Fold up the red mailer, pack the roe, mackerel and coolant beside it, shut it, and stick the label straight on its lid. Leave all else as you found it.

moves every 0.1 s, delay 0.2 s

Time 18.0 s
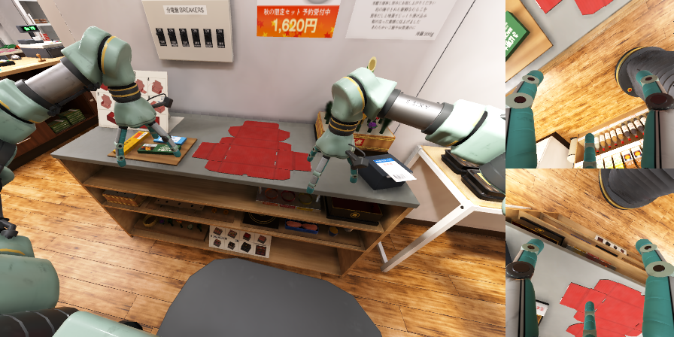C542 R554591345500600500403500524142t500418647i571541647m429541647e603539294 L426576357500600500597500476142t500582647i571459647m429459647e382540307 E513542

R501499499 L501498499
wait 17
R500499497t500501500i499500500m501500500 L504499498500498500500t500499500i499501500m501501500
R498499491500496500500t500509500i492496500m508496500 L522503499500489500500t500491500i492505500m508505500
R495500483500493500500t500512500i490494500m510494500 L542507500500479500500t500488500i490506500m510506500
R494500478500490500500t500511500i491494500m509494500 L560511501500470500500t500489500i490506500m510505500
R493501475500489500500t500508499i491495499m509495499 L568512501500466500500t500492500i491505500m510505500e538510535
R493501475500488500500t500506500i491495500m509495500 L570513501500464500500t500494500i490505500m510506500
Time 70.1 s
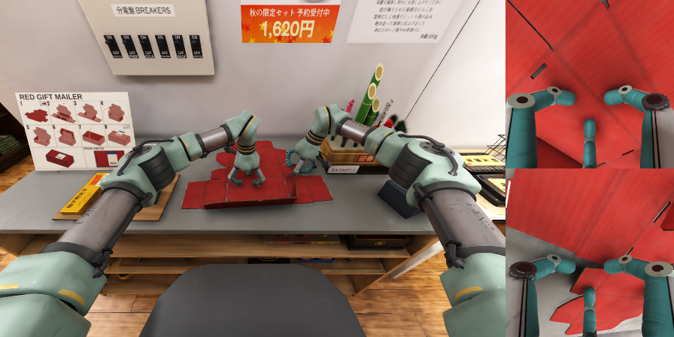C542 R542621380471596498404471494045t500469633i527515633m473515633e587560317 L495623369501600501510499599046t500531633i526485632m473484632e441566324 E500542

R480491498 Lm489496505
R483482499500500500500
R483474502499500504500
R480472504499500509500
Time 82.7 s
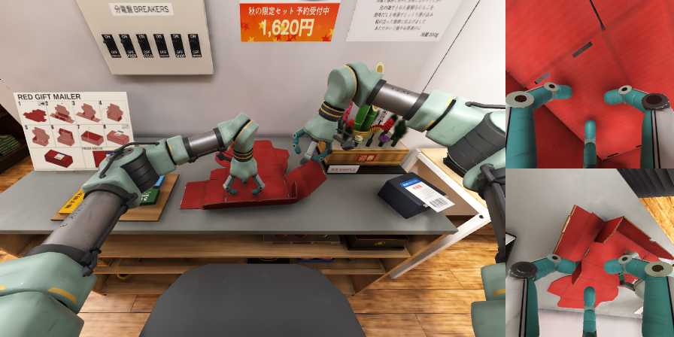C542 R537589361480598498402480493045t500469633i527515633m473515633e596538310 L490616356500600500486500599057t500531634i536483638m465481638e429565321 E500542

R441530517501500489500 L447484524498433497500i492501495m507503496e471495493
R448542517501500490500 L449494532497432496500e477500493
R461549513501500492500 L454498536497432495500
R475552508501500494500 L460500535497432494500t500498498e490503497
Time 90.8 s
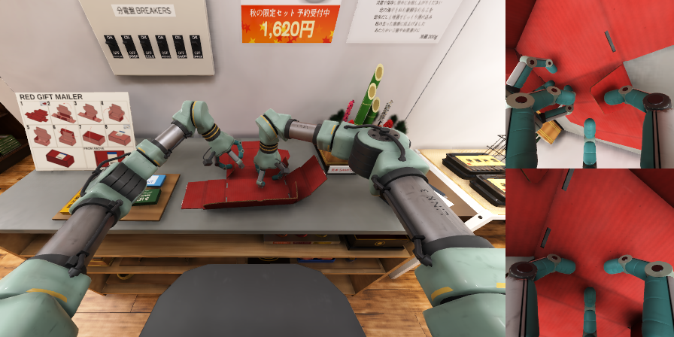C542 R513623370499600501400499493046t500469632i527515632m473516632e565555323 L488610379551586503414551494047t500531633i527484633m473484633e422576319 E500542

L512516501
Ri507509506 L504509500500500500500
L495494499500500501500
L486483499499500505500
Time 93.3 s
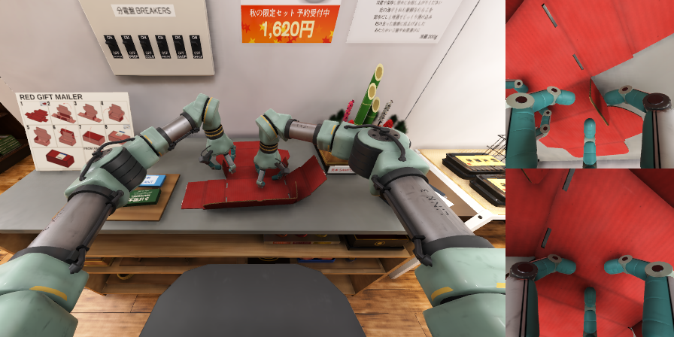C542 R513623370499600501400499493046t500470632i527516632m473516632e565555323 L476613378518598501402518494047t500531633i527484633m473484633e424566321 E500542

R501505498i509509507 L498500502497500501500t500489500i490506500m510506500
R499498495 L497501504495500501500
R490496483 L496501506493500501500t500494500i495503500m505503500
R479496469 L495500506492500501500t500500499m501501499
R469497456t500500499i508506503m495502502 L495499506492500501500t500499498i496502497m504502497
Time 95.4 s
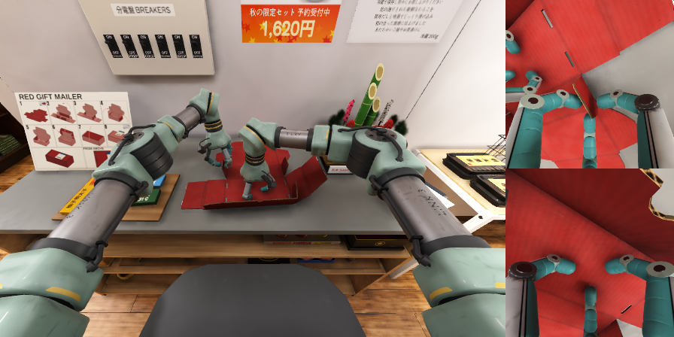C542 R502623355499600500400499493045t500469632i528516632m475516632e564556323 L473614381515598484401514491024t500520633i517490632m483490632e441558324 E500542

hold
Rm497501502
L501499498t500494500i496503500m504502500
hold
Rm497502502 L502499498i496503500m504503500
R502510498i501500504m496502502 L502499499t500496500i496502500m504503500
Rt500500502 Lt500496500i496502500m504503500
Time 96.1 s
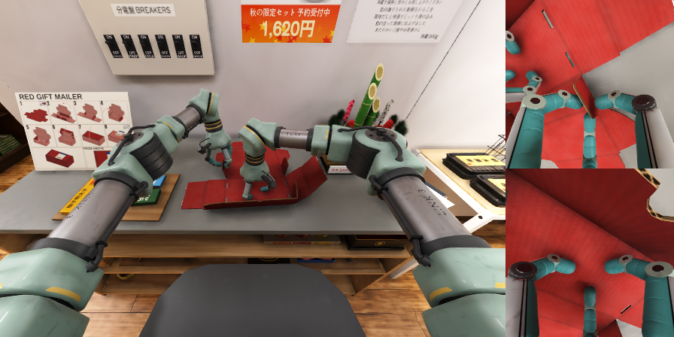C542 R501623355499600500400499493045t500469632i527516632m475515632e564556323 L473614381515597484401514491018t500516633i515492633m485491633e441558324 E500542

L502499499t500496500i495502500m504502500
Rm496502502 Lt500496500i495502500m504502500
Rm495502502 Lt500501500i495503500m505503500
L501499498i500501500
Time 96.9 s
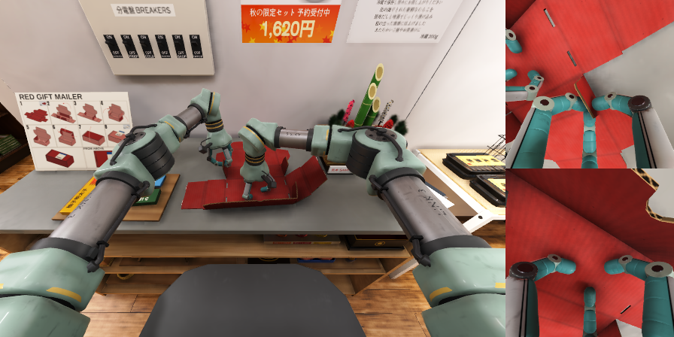C542 R502623355499600500400499493045t500470632i527516632m474515632e564556323 L474614381515598484401514491004t500513633i509495633m493496633e442558324 E500542

Ri502499504 L501490485513500501500t500493496i492505494m508505493
L501489482515500501500m507505494
L502490478517500501500i493505495
L503491476518500501500
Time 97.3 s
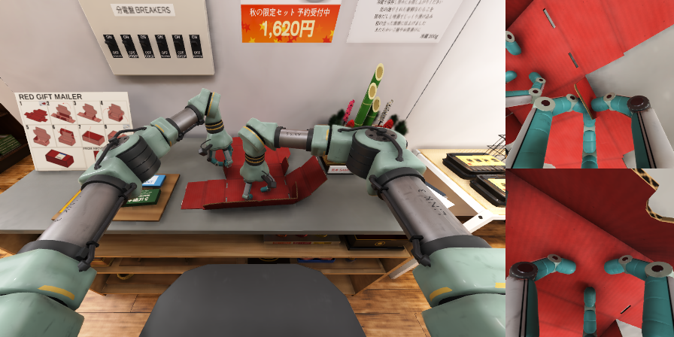C542 R502623355499600500400499493045t500470633i527516632m473515632e564556323 L474612379514599494401513492001t500511632i506496632m494495632e428562322 E500542

L503494474519500501500
L503496474519500501500
Ri503499504 L503499473519500501500e470512487
Rm495502503 L503502474518500501500e474509488
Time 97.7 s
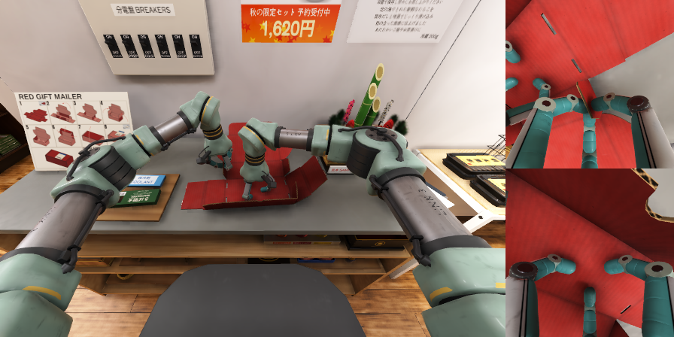C542 R502623355499600500400499493045t500469633i527516632m473515632e564556323 L475610373512598514401513495001t500511633i505496632m493496632e415567318 E500542

L504506474518500501500e476503489
Rt500500502 L504509475518500501500e478504489
L503512476517500501500
L503514477515500501500
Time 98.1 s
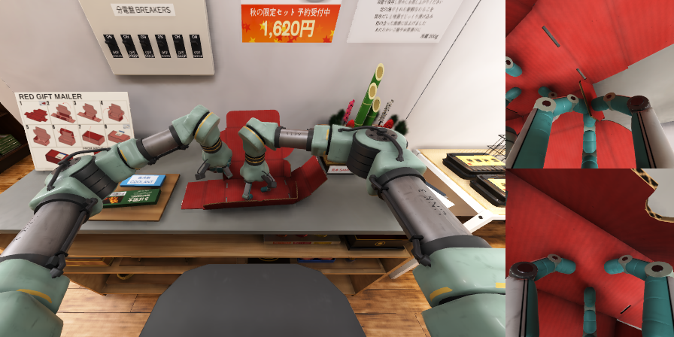C542 R502623355499600500400499493046t500469633i527516632m473515632e564555323 L475610367512594532401513497001t500511633i505496632m493496632e408568315 E500542

L503513482512500501500
Rm495502503 L502510488
hold
hold
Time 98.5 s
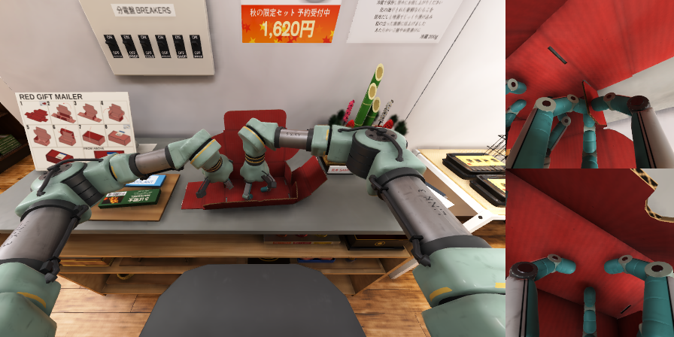C542 R502623355500600500400500493046t500469633i527516633m473515632e564556323 L476613361511587548401512500001t500511633i505496632m493496632e403571313 E500542

hold
Ri504499504
hold
hold
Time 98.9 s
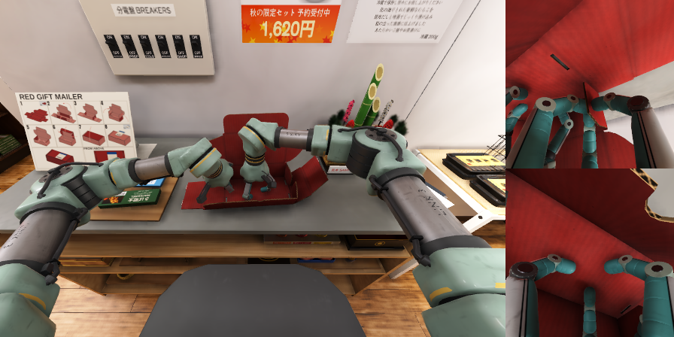C542 R502623355500600500400500493046t500469633i527516633m473515632e564556323 L476614360511585551401512500001t500511633i505496632m493496632e403572312 E500542

L501506498494500501500e504496503
L501511499489499502500e507490506
L501516499484499502500
L500519501482499501500
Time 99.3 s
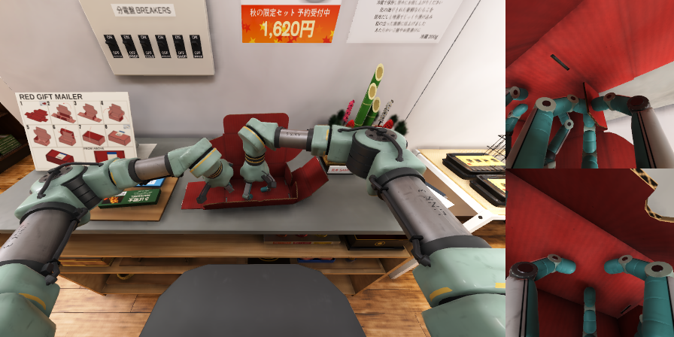C542 R502623355500600500400500493046t500469633i527516633m473515632e564556323 L476614360510586549401512500001t500511633i505496632m493496632e403570313 E500542

L499521502481499500500
Rm495502503 L499523501482499500500
L500522501485500500500
L500521500489500500500
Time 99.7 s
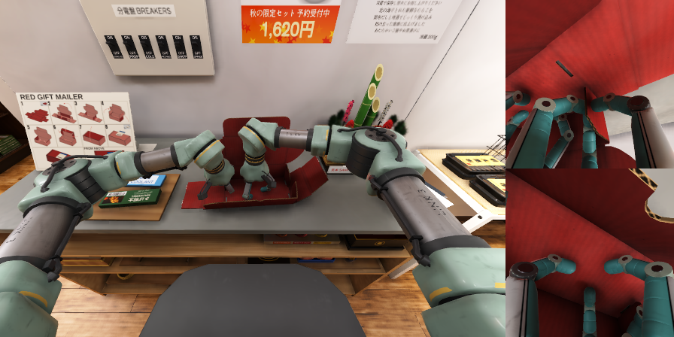C542 R502623356499600500400499493046t500470633i527516633m473516633e564556324 L476619360509594533401511497001t500510631i505495631m493495632e406569315 E500542

L500518500493500500500t500495498
Ri505499503 L500516500
L500513500
hold
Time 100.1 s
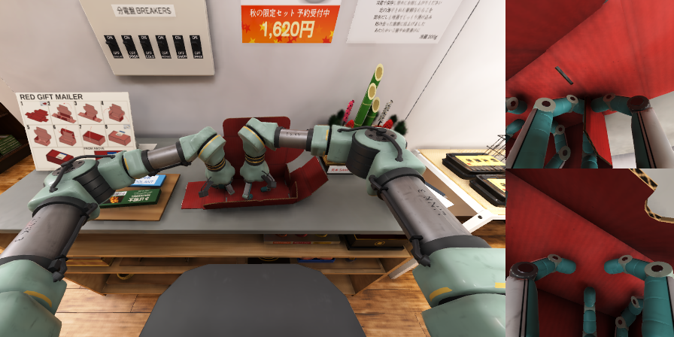C542 R502623355499600500400500493046t500470633i527516633m473515633e564556323 L476623360509597523401510496001t500510631i505495631m493495632e408570315 E500542

Rt500499502
hold
hold
R503488499t500495506i511502508m489505507
R505466499t500493507i512503509m488506508
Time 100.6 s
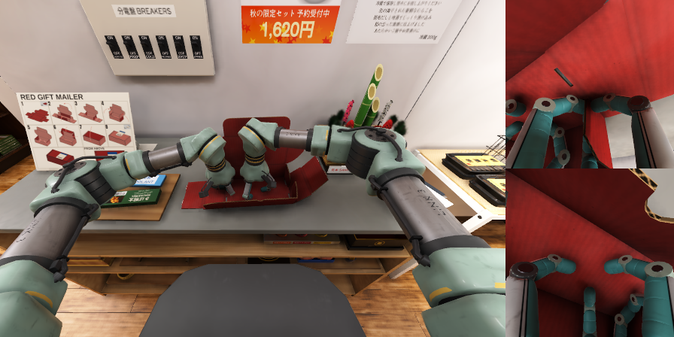C542 R502623356500600501400500493046t500470633i527516633m473516633e564556324 L476623360509597523401510496001t500510631i505495631m493495632e408571316 E500542

R512445499i512503508m488506508
R519430498t500498500i502502501m495503503
R528427497500497502500i495500497m499501500
R534428496499494503500t500501497i494500496m502499499
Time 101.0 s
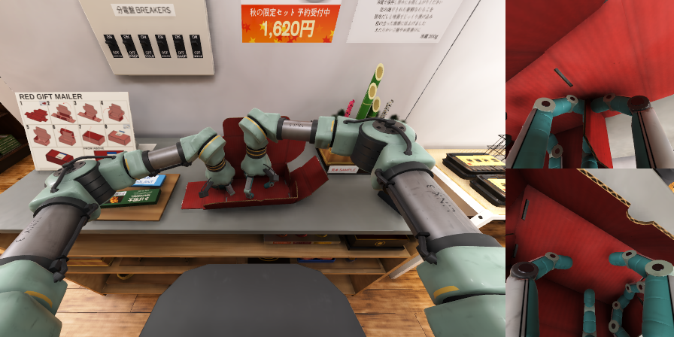C542 R504611355500600500400500493065t500463640i538518641m462521641e567547323 L476623359509597523401510496001t500510631i505495631m493495631e408570315 E500542

R541430493498489506500t500500499m505497498
R546434490498486507500i498500499m506497497
R552446488499484509500t500499501
R555460487501483509500
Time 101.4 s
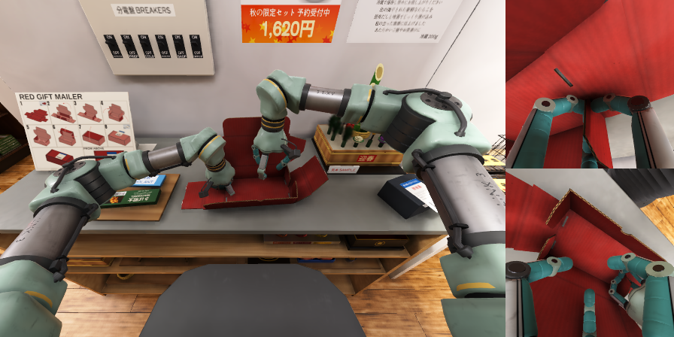C542 R516589353495600499401495484058t500464637i532518637m466519639e579534318 L476623359509597523401510496001t500510631i505495631m493495631e408570315 E500542

R558478487505484509500
R560491488509486508500t500501499
R563502488512487508500
R566510488513488508500
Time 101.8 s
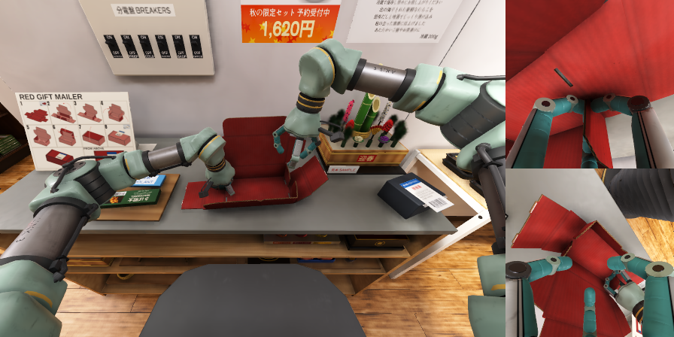C542 R530579350486599500406487469057t500463638i531518637m468518638e593530311 L476623359509597523401510496001t500510631i505495631m493495631e408570315 E500542

R568518488513488508500 L499510500498500500500
R571527489514488508500
R573539490514488508500
R572549490514488509500
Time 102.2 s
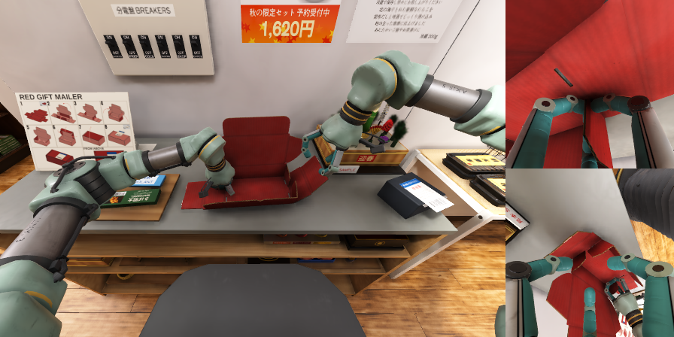C542 R551582346477597512412485454057t500464637i531518637m468518638e615536298 L476623360509597523401510496001t500510631i505495631m493495631e408570315 E500542

R555551492513493513500
R532549494512498517500
R509541496511503520500
R495533496510505521500
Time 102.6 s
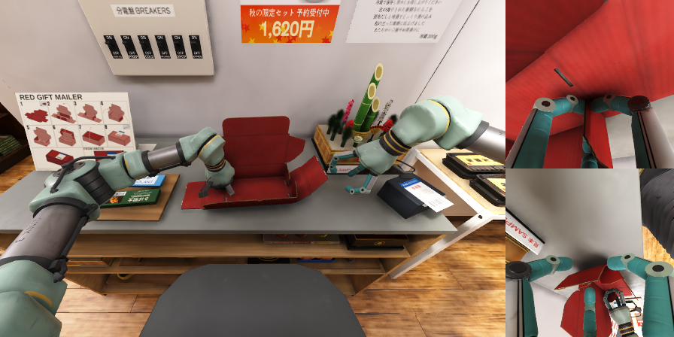C542 R572599344462589524420482442056t500464637i531518637m468518638e635552273 L475623360509597523401510496001t500510631i505495631m493495631e407571315 E500542

R492521497507505516500
hold
hold
hold
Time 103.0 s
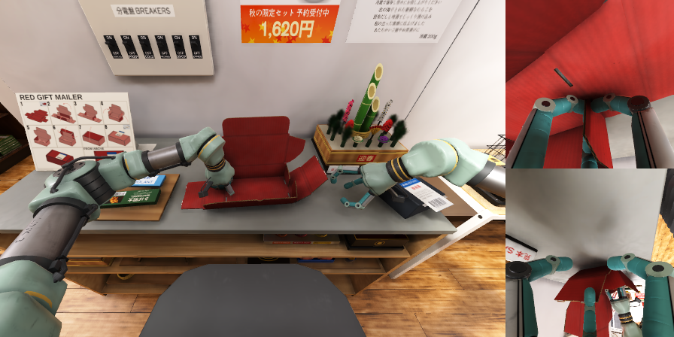C542 R570607343448579533422473444056t500464637i531518637m468518638e638558265 L476623360509597523401511496001t500510631i505495631m493495631e407571315 E500542

hold
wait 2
R470492498503501505500
R442485496506503509500
R423484494509504514500e491510520
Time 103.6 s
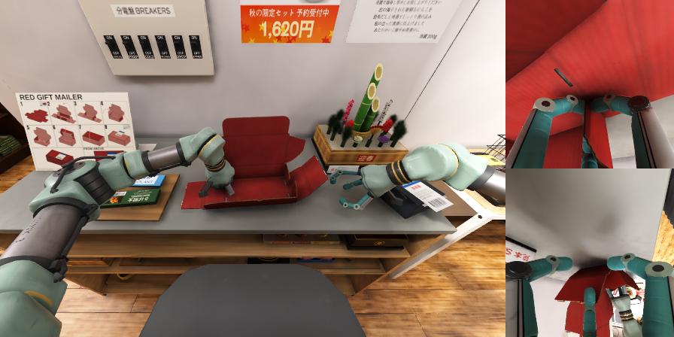C542 R569607343447577535422471444056t500464637i531518637m468518638e639559264 L476623360509597523401511496001t500510631i505495631m493495631e407571315 E500542

R423489492510505517500m501500500e490513520 L499510499
R429497492509506518500
R435504492507505518500 Lt500494498
R446506500503502513500m495507502
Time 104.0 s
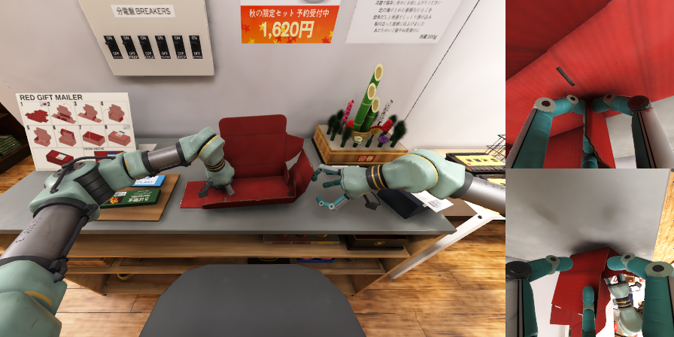C542 R547603342438564545424464446051t500464637i531518637m473510635e636563269 L475623360509597523401510495001t500511631i504495631m493496631e407571315 E500542

R465505512499499508500m496507502
R484503519496497504500m497505501
R493502522494496502500
R496501518494495500500m499502500
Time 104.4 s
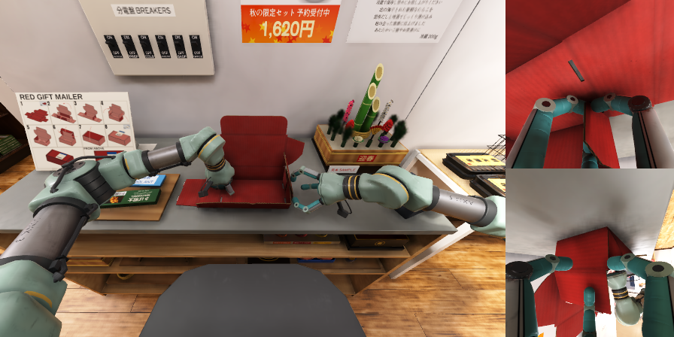C542 R534605343431555547428457446056t500464637i531518637m469518637e633568275 L476623360509597522401510496001t500511631i504495631m493496631e408570315 E500542

R496501512495495498500m499501500
R496500507i498500500m499500500
Ri497500500
Rm499499501
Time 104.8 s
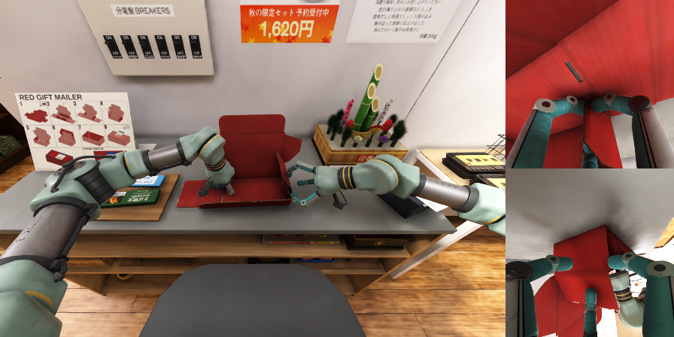C542 R533605348429558540431453445057t500465637i533518637m469520637e629568280 L475623360509597522401510495002t500511631i504494631m492496632e408570315 E500542

Ri496501501
Ri495501501
hold
Rm500499501
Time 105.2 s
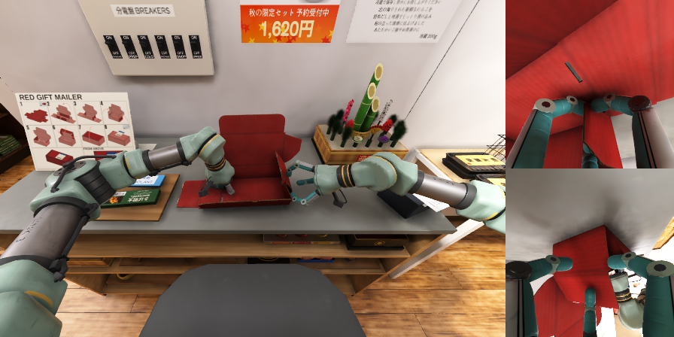C542 R533605348429559538431453444057t500465637i533517637m468519637e629567281 L475623360509597522401510495002t500511631i504494631m492496632e408570315 E500542

R497500501i494501500
R490500499500502500500i494502500 L500510498501501500500
R482500497500503500500e492501511 L500510498504501500500
R479502497498502498500e489499516 L500510497506501500500
R479504499495500496500i494504501 L501510497507501500500
